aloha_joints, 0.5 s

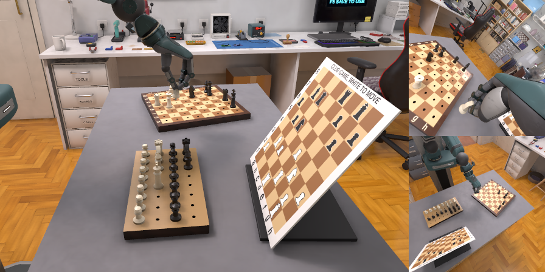R joints -18 21 109 13 0, 593 184 993, 0 -1 -100, 95 31 0, 0, tips 15 38 123, 25 54 126, 6 51 124. Torso joints 615. Camera 675 -660 1274, -1 89 -46, 100 1 0
[-0.306, 0.367, 1.905, 0.228, -0.008, 0.00, 0.015, 0.038, 0.123, 0.025, 0.054, 0.126, 0.006, 0.051, 0.124, 0.615]

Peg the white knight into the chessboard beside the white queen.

[-0.474, 0.540, 1.757, 0.199, 0.003, 0.00, 0.018, 0.051, 0.119, 0.020, 0.041, 0.121, 0.006, 0.050, 0.124, 0.615]
